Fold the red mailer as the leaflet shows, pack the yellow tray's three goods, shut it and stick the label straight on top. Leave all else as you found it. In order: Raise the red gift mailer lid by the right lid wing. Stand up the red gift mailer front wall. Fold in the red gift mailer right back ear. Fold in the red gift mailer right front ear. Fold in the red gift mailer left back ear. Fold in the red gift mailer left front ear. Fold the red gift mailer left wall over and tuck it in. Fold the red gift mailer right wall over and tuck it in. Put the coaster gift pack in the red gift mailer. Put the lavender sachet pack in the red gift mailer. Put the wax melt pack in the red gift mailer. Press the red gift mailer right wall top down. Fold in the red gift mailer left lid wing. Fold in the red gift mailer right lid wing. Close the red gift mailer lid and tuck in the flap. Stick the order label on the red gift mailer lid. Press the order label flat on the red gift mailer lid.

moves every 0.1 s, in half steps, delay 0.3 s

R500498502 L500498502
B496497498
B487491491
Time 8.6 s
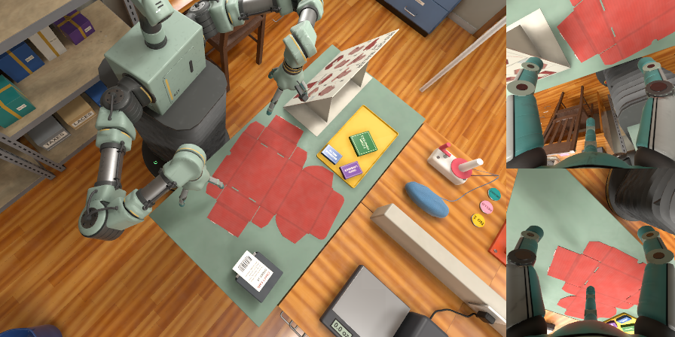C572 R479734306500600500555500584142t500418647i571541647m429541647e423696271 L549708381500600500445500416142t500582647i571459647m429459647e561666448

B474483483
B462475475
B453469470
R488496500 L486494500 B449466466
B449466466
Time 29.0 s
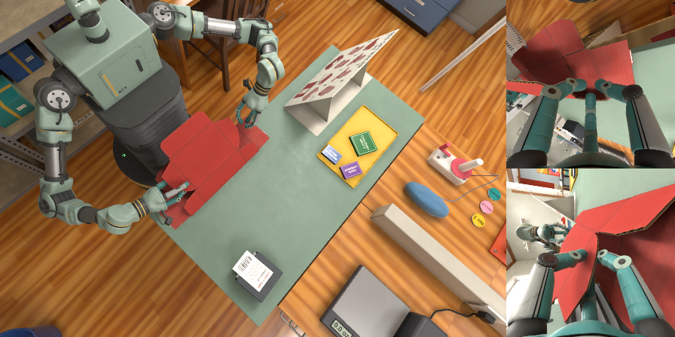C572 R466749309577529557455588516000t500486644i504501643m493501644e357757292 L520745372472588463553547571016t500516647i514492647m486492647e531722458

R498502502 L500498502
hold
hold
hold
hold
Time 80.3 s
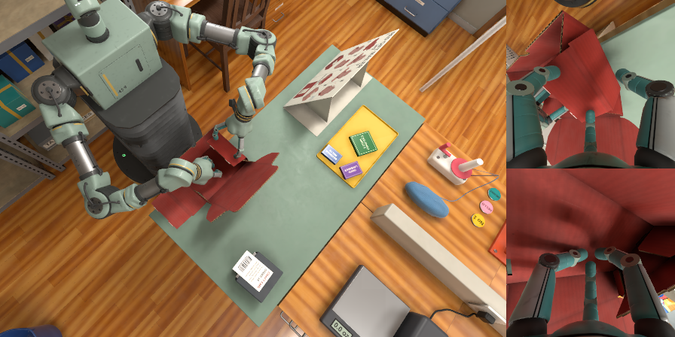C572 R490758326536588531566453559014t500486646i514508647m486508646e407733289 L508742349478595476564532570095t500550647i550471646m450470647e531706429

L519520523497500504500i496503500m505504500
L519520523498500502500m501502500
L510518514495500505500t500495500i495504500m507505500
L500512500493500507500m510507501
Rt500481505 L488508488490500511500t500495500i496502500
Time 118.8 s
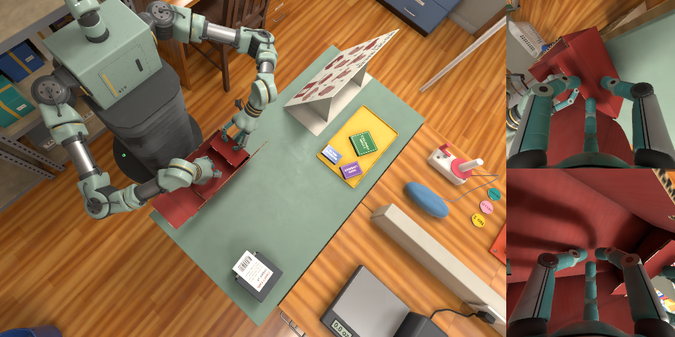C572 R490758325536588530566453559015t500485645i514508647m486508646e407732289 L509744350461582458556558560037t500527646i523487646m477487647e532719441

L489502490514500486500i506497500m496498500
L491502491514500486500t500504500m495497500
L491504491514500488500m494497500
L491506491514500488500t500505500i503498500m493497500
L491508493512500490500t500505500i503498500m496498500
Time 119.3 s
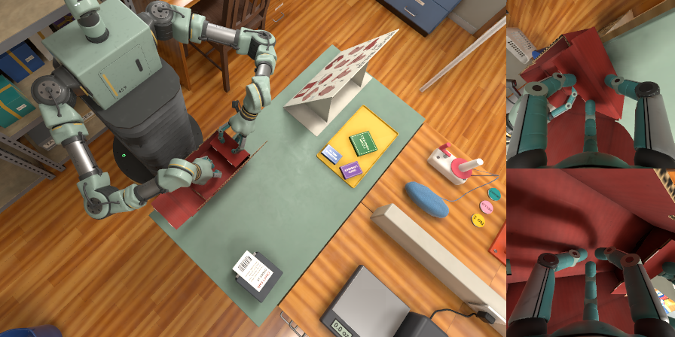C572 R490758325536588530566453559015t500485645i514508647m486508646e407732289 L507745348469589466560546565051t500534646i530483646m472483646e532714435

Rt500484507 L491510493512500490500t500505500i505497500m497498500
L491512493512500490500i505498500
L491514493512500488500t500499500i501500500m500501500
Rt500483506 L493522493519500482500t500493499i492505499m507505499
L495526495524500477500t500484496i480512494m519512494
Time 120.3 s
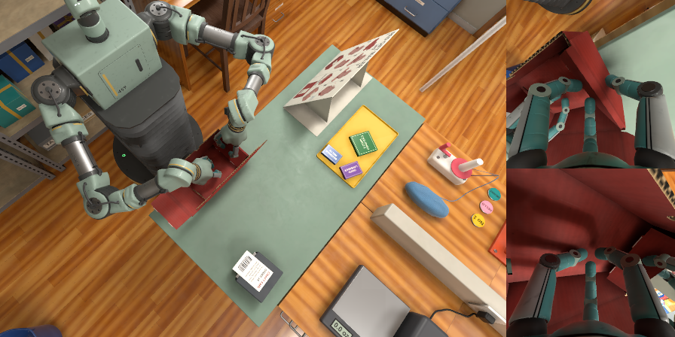C572 R490758325536588530566453559015t500486646i514508647m486508646e407732289 L506751347488598487566518573024t500531644i511491639m489491639e529705422

Lt500498500i512497505m488496505
Lt500499500i511497504m490497504
Lt500499500i508498502m492498502
Lt500499500i506499502m494498502
Lt500499500i505499501m495499501
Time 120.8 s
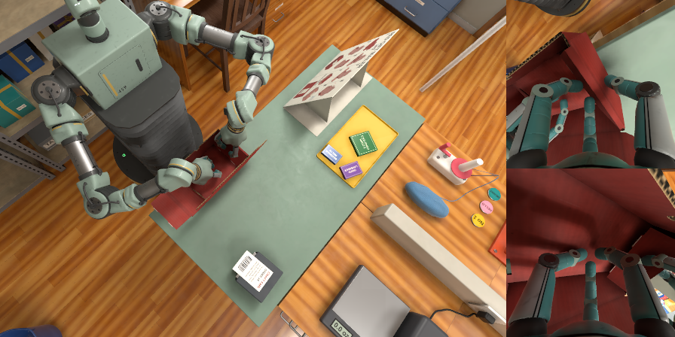C572 R490758325536588530566453559015t500485646i514508647m486508646e407732289 L506751347489599487566517573038t500532646i519486644m479486644e529705421

Lt500499500
Lt500499500i503500501
Lt500499500i503500501m498500500
Lt500499500
L498504500505500497500t500499500
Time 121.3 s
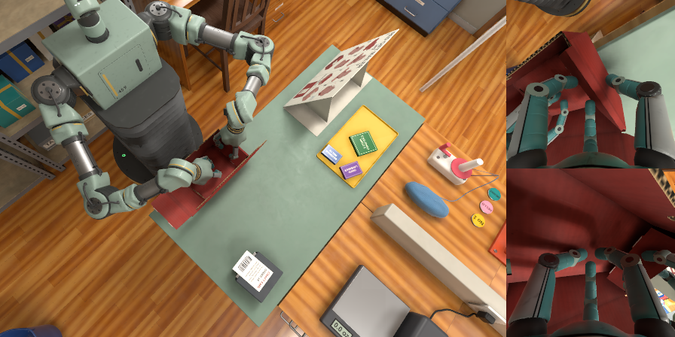C572 R490758325536588530566453559015t500485646i514508647m486508646e406732289 L505751347489599487566517573047t500534646i525484645m473484646e529705421

L496512497514500486500t500501500i503500501m498499501
L496518497524500477500t500499500m498500501
L498520498526500475500t500499500
L500518500525500477500t500497499i497503499m503503499
L502516502521500481500t500485495i481512492m519512492
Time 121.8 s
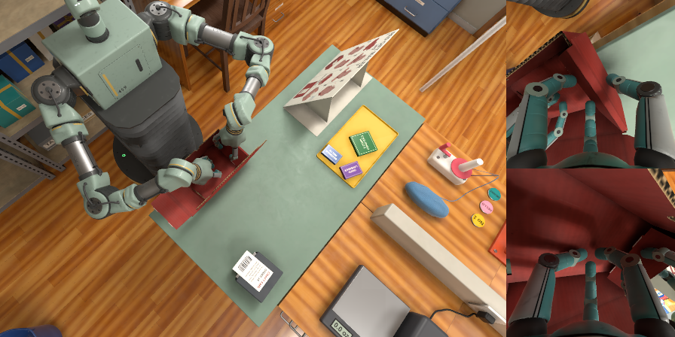C572 R490758325536588530566453559015t500485646i514508647m486508646e406732289 L505753346494600493567509574052t500535646i528482647m471483646e528703417

L503512505519500482500t500473489i468520482m532519483
Lt500471487i467521479m532520480
Lt500478491i483513489m516513490
Lt500482494i497507500m503507500
Lt500489497i504503504m496503504
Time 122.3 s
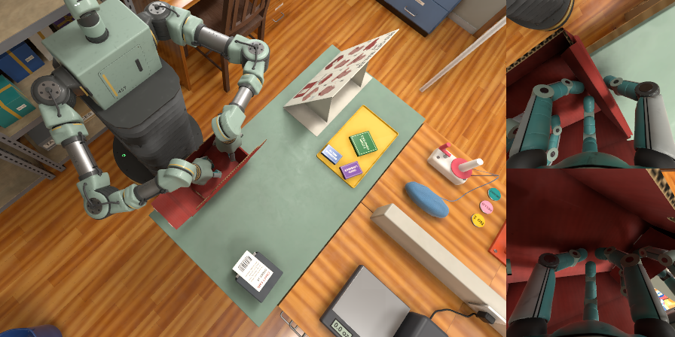C572 R490758325536588530566453559015t500486646i514508647m486508646e407732289 L506756347507599507567490574021t500529645i509490639m491490639e524698410

Lt500492498i508501505m491500505
Lt500494498i509498505m491498505
L502506502t500494498i509498504m491498504
L501506504t500500501i512499506m489499505
L503506507502500498500t500496499i504503503m496503502
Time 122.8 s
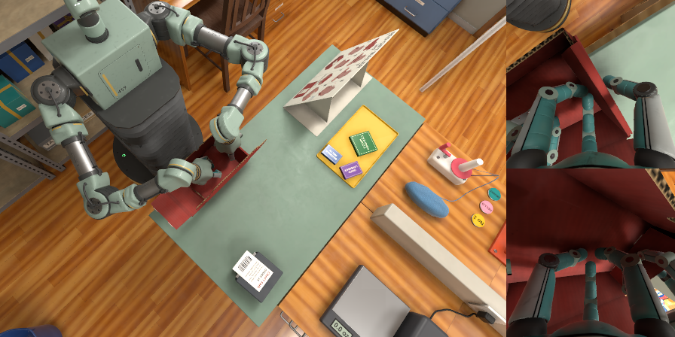C572 R490758325536588530566453559015t500486646i514508647m486508646e407732289 L506755347508599509567488573022t500529646i508489640m490489641e524697408

L505506509t500489497i494509498m506509498
L507506509t500479491i481516488m520515488
L507506509t500471485i470522476m530521476
L507506509t500472485i473521476m527520477
L507504509t500471485i478519480m521519481
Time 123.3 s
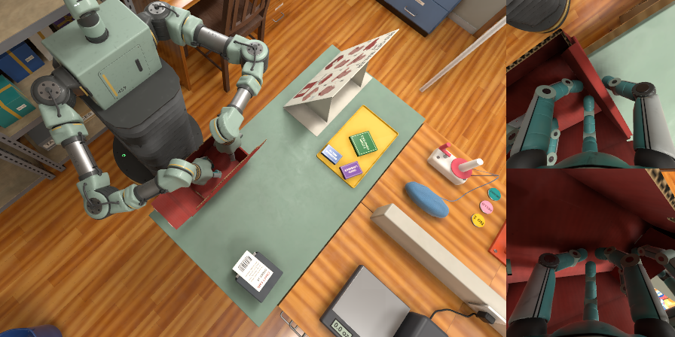C572 R490758325536588531566453559015t500486645i514508647m486508646e407732289 L506756348509599510567487573027t500527646i514488645m485488644e524697408

L507504509
Rt500482506 L508502511m521519481
L508502511t500474486
L510502514
hold
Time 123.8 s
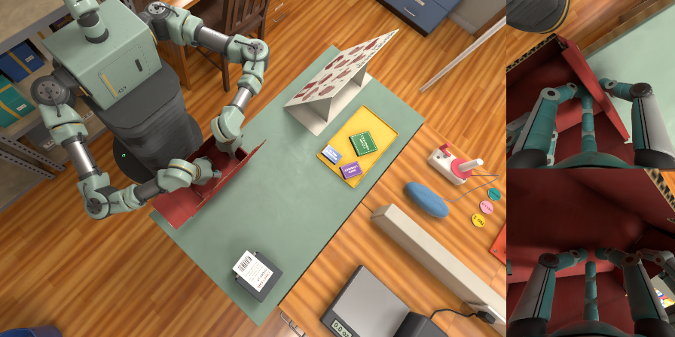C572 R490758325536588531566453559015t500486645i514508647m486508646e407732289 L507756348509599509567487573014t500521644i505489641m495489641e524697410

L508502511502500498500
hold
hold
hold
Rt500480506 L503508507505498497500
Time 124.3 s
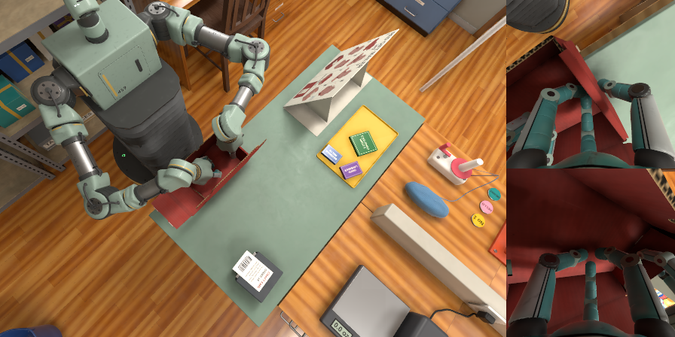C572 R490759326536588531566453558014t500487645i514508647m486508646e407732289 L508756349509599509567487573014t500520644i505488641m495488641e525697411

L501512504509498493500
L500516502511498492500
L500520502511500492500
Rt500480507 L502520502509500493500
hold
hold
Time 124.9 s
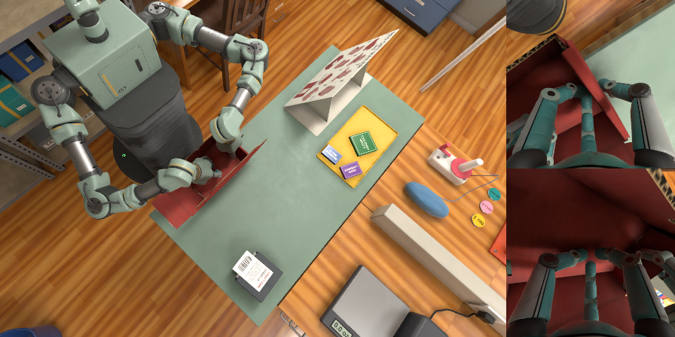C572 R490759326536588531566453559014t500486645i514508647m486508646e407733289 L508756349512599512567483573014t500521645i505489641m495489640e524696409

L503518507
hold
Rt500479506
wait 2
L501510504499500504500t500476487i480516484m519515485
Rt500479507 L498504502495500507500t500485494i492508495m507508496
L496498499493500509500t500497500i508499504m492499505
L494490497490500511500t500505502i517494506m483494507
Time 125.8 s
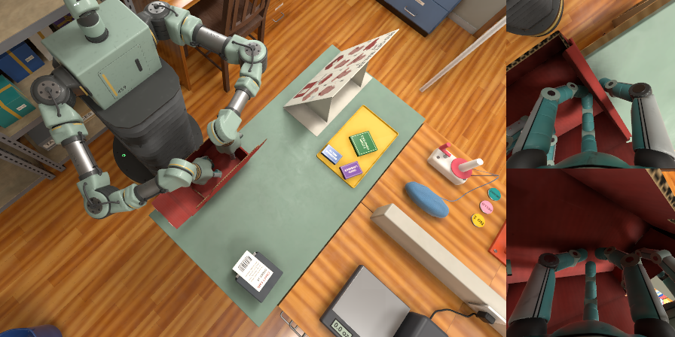C572 R490758326536588531566453559014t500486645i514508647m486508646e407733289 L508757349514598514566480572013t500522645i505490640m495491640e522695407

L493486495486500514500t500511501i521492505m478491506
R498508500t500474506i504502500m496502500 L491482493484500516500t500511500i520493503m478492503
R502480498t500470505i506503500m494504500 L495484495486500512500t500508500i516496501m483496501
R506448499t500469505 L496490497491500507500t500501500i512499500m494501500
R501412496t500472504 Lt500498500i507501500m501503500
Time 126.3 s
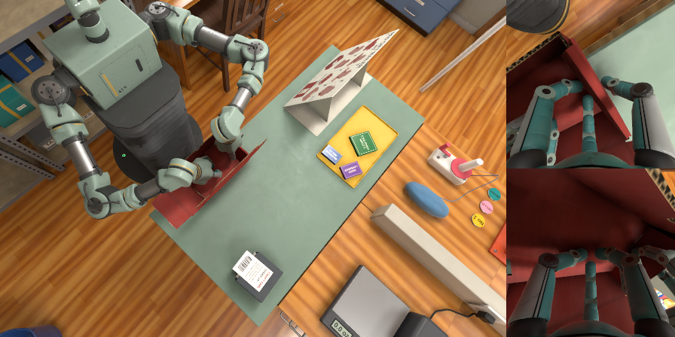C572 R490758326536588531566453559015t500486645i514508647m486508646e407732289 L507756348508599509567488573034t500529647i518485646m482485646e524697409

R491390495502500500500t500482501i504502500m496502500 Lt500497500i501502500m504503500
R462382482513504496500t500500498i509506500m490505500e484454482 Li495502500m504503500
R432394466525510494500t500510497i509505500m491505500 Lt500489497i486506497m513508496
R405428442544518488500t500512497 Lt500478491i474513489m526515487
R393460426557524486500t500508498 Lt500476489i473515486m528516484
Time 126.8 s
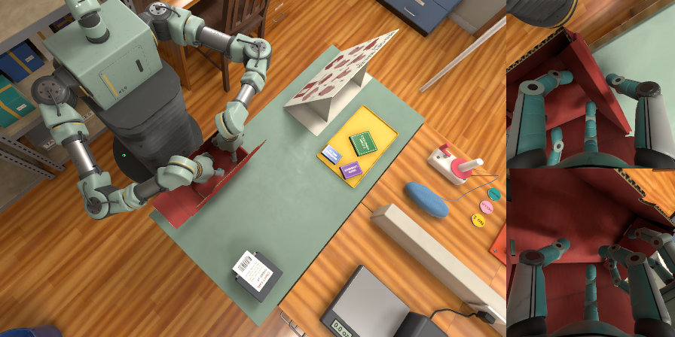C572 R491745325535588531567453558047t500453650i521512647m479512646e409722288 L506754347503600502568497574056t500534647i534482647m470483647e526699413

R393484418565528485500t500504499 Lt500489495i489506495m512508494
R400496423566528487500t500502500 Lt500494500i502501503m499503502
R422504436568526492500 Lt500497502i510497507m491500507
R446510454569524496500 Lt500499501i512497506m488499506
R472516468571522500500 Lt500496500i506500504m493501504
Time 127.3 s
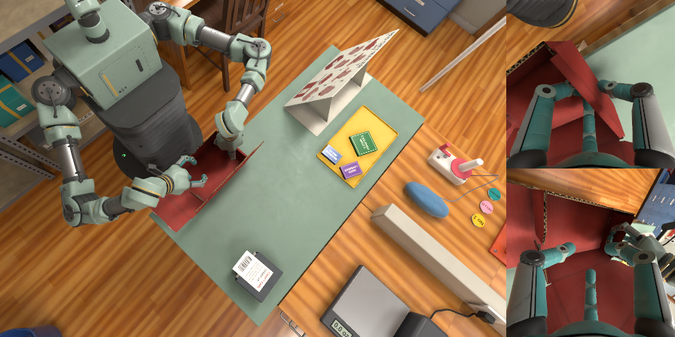C572 R474733314546574550568435533051t500466646i529516647m471516646e390730283 L506754347503600502568497574011t500519642i509493637m493492637e526699413

R489522478572520502500 Lt500495500i501501502m498502502
R500526486572520504500 Lt500496500i499501501m500501501
R503528490572518506500 Li500500501
R505528493570518506500 Lt500498499i501500500m499500500
R505526495568518506500e506578555 Li501500500m499500501
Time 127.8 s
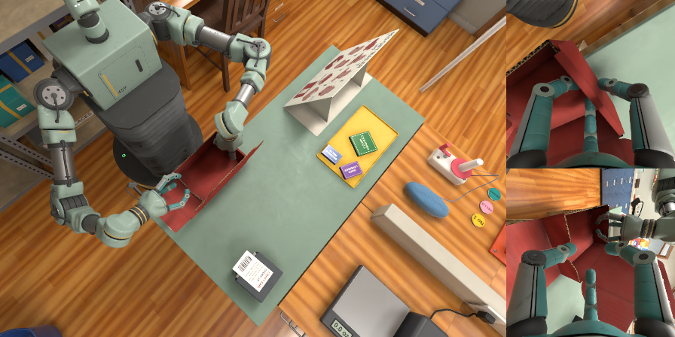C572 R464735304559539571568429481050t500467647i529516647m471516646e374751288 L506754347503600502568497574024t500520646i519489645m484490645e526699413

R503518496548514505500e508558544 Lt500499500i501500500
Re506532525 Lm499500501
R500500502508502501500 Lt500499500i502500500m499500500
Lt500499500
hold
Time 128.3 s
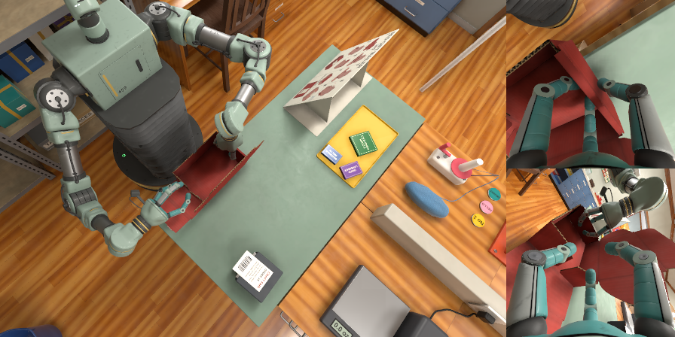C572 R465740302567508573566449445050t500467647i529516647m471516646e374764298 L506754347503600502568496574025t500520647i519488646m484489646e526699413

Li501500500
Lm499501500
Lm498501500
R499496504 L499500506
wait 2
R499496504
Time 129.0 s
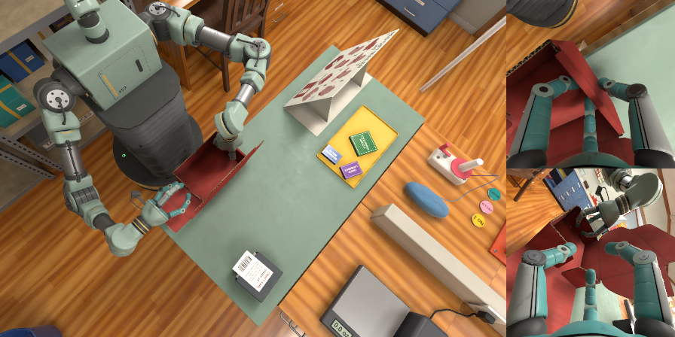C572 R465740302567507573566450444050t500467647i529516647m471517646e374764298 L506754347503600502568496574027t500521647i520487646m483488646e526699413

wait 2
Rt500496501i503502501m497502501
Rt500476503i520512503m480512503
Rt500450497i545526497m456526497
Rt500439485i556532485m446531486
Rt500451479i547527479m453527479
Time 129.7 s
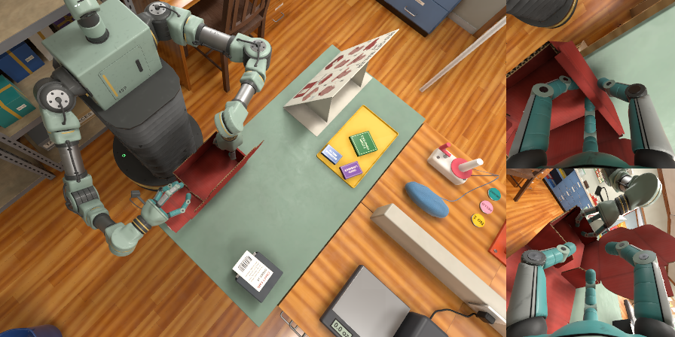C572 R465740302567507573566450444055t500464647i531517647m469518647e374764298 L506754347503600502568497574028t500520647i520487646m482488646e526699413

Rt500472483
hold
Ri503502496
Rt500496495
Rt500499498 Li501500501
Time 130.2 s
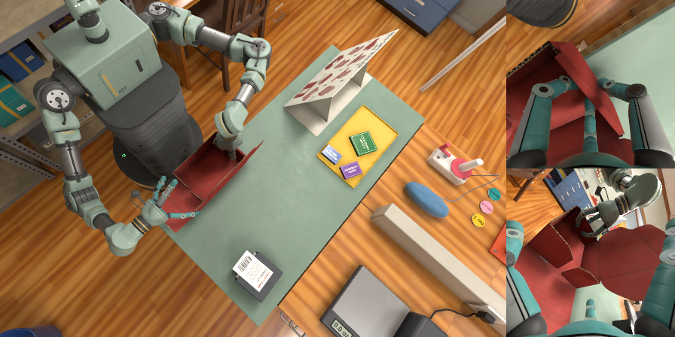C572 R465740302567507573566450444142t500397633i595555630m406555630e374764298 L506754347503600502568497574028t500520647i520487646m482488646e526699413

hold
R507496507
R524496518500496500500
R536494527500494500500
R540494532
R534494531
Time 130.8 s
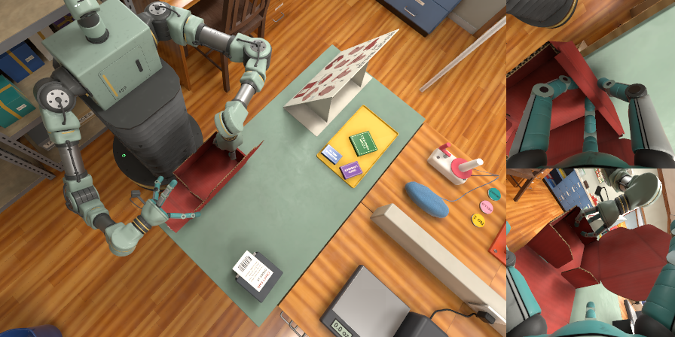C572 R466739303567507574566450444142t500391627i595555629m405555629e375764298 L506754347503600502568496574028t500520647i521487647m482488646e526699413

R524496528
R517498523t500501501i498499502m501499501
Rt500505504i492496507m507496506
R503500507i496498503m505497503
R498500502t500503502i495497504m504498504
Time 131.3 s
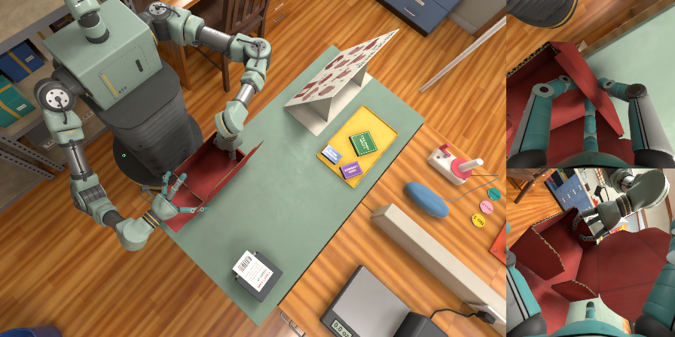C572 R473739308566507575568450446142t500391627i595555629m405555629e381765299 L506754347503600502568497574028t500520647i521487647m482488646e526699413

R496502499t500501501m503499502
R494502499t500505503i494496504m506496505
Ri494497504m507496504
R496500499t500504503i495497503m505496504
R496500499t500506504i493496503m507495504
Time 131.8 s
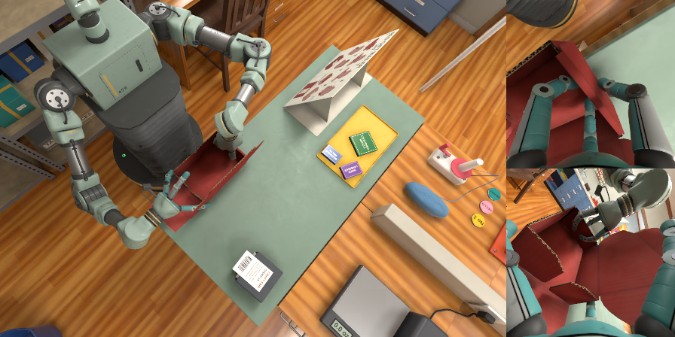C572 R473740309566507575568450446142t500396631i588551635m411552634e381765300 L506754347503600502568497574028t500521647i521487647m482488646e526699413

R496502499t500510507i491494505m509494505 L500498502t500504500i503499500m496499501
R496502499t500510507i491495505m509494505 Lt500510500i506497500m491497501
Rt500509505i492495504m508494504 Lt500511500i507497500m490496501
Rt500508504i491495504m509493505 Lm491496500
Rt500513507i487493506m514490508 Lm493498500
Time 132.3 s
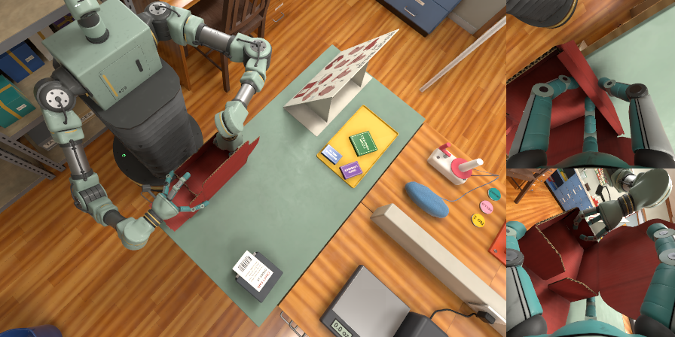C572 R472741308565507575568450446142t500406638i576544642m420547639e380765299 L506754347503600502568497574035t500525647i524486647m479487646e526699413

Rt500493497i512507494m492505496 Lt500501499m495499500
Rt500490495i516509492m487508492
hold
Rm495503497 Lm499501500
Lm500501500
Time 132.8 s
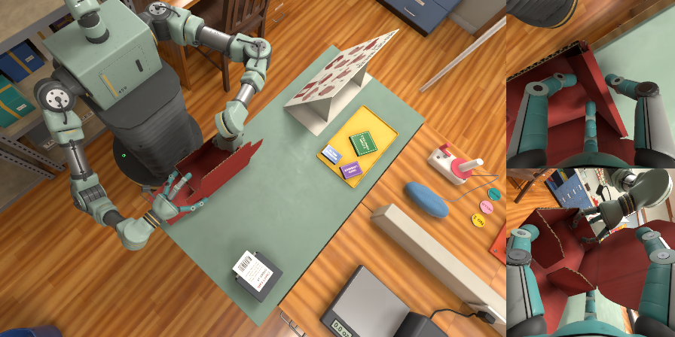C572 R472741308566507575568450446142t500407640i577544642m421545641e380765299 L506754347503600502568497574052t500533647i529484647m469482647e526699413

Rm501500501
Ri501501499m501500500 Lt500501500i501499500
R496496499t500491493i509505493m492504494 L500496500500502500500
R490496497t500487490i513507491m488507491 L502496498500504500500
R487496494500502500500t500489491 L503494496500506500500m501501500
R486496496500504500500 L503494494500508500500
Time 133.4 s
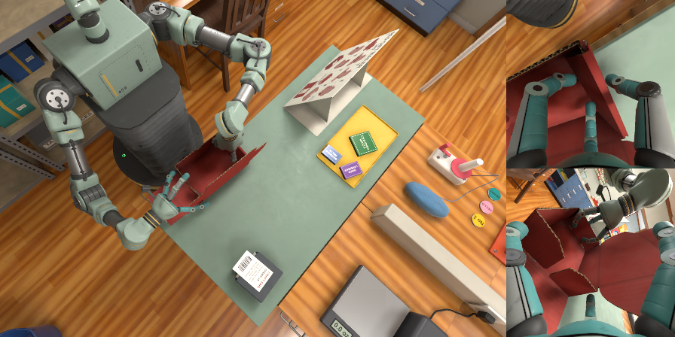C572 R472741308566507575568450446142t500403637i583548638m416548637e380765299 L506754347503600502568497574053t500534646i529483647m469482647e526699413

R491496505500506500500 L503494494500508500500t500499500
R496494512500510500500 L505494495500508500500m501502499
R499494518500510500500 L505494495500508500500
R501494520500512500500 L505494495500508500500
R503494521500512500500 Lt500498500
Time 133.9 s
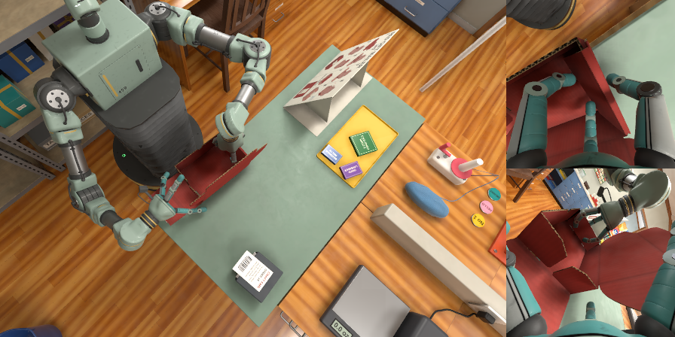C572 R470740307568507573566450444142t500391627i596555629m405555629e377766300 L507753346502600502571496570053t500535647i530483647m470483647e525698412

R501494520500512500500 Lm500501500
R502494516
hold
Lm500501501
hold
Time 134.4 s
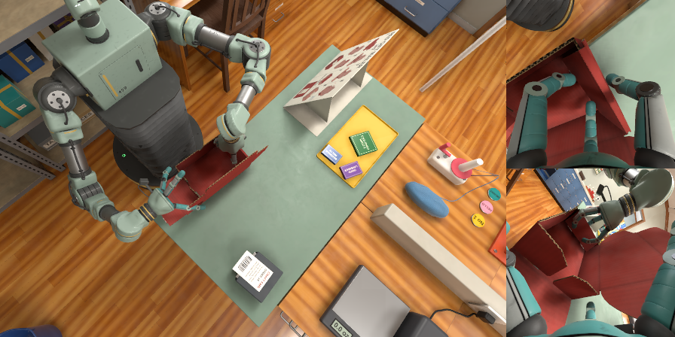C572 R471740311573507567561450438142t500391627i596555629m405555629e375770303 L508753345503600503574496567052t500534647i530483647m471483646e525697411

hold
Lt500498499
hold
R505496505500502500500
R515496508500504500500 Lm500500499
R518496513
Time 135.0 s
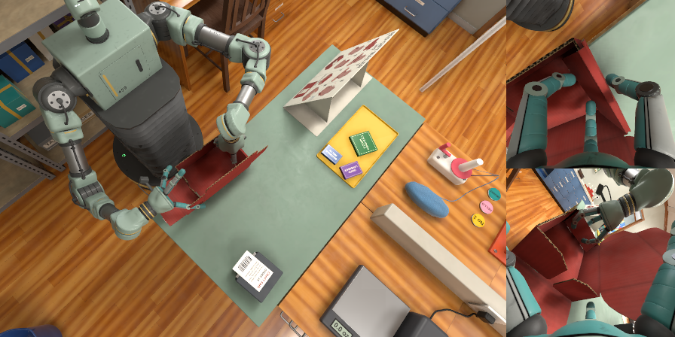C572 R471740311574507567561450438142t500391627i596555629m405555629e375770304 L508753345503600502574496567052t500534647i530483647m471483647e525697411

R518498515498504500500t500503502i497499502m502498502
Ri495498504m504497504 Lm500501500
R505500507i498499501m502499501 Lt500499500
R500502502t500504503i497498501m503498502
R496502499t500505504i497499501m504498502
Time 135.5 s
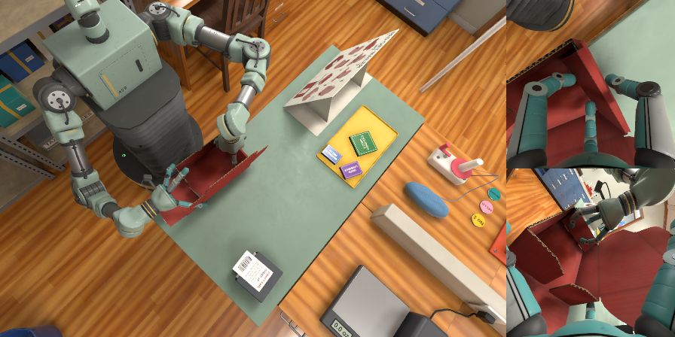C572 R474740313575507565560450437142t500393629i593554631m406554630e377771305 L508753345502600502574496567052t500533646i530483647m471483646e525697411

Rt500505504i496498502m505497503
R494500499t500501501i497499503m503498503
R496500501t500506503i491494507m510494507 Lt500499500
R496502499t500513507i481488512m520488512
Rt500517508i476486512m524486512 Lm500501501
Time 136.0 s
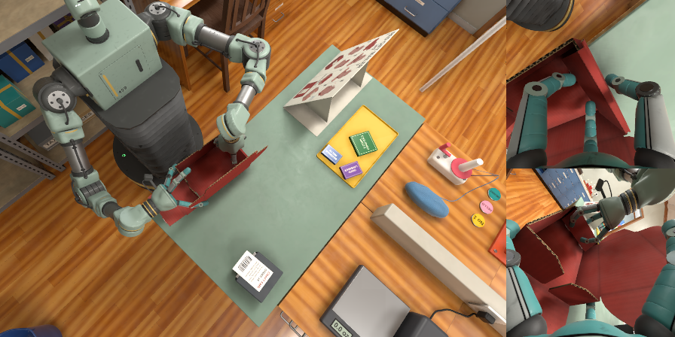C572 R474740312575507565559450437142t500398633i589551633m412551633e377771305 L508753345503600502574496567052t500534647i530483647m471483646e525697411

Rt500512506i483490508m516490509 Lt500499500
Rt500517509i484491505m517487508
Rt500511507i497499501m508490505 Lm500501500
Rt501508505i505503498m504491503 Lt500498499
R501496504500500498500t501506503i511507496m500492502
